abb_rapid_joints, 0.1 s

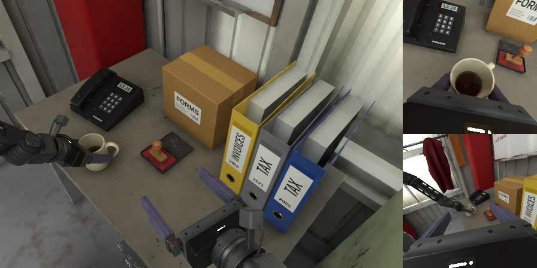R joints 0 -42 -70 137 29 64 60, 286 -360 1012, 80 54 -26, 54 -84 -6, 110. L joints -12 59 10 105 27 -20 123, 584 -102 732, 53 -40 -75, -59 -80 0, 78. Torso joints 503. Camera 11 -371 1486, 65 -6 -75, -3 -100 5
T_ROB_R: MoveAbsJ [0.2,-41.7,-69.8,137.1,29.0,64.4,60.4], vmax, fine, tool0;
T_ROB_R: g_MoveTo 110.0;
T_ROB_L: MoveAbsJ [-11.6,59.3,9.5,105.2,27.4,-19.8,123.0], vmax, fine, tool0;
T_ROB_L: g_MoveTo 78.4;
Set_torso [503.3];

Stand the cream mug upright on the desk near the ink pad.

T_ROB_L: MoveAbsJ [-11.4,59.5,9.6,105.2,27.2,-20.0,123.0], vmax, fine, tool0;
T_ROB_L: g_MoveTo 106.4;
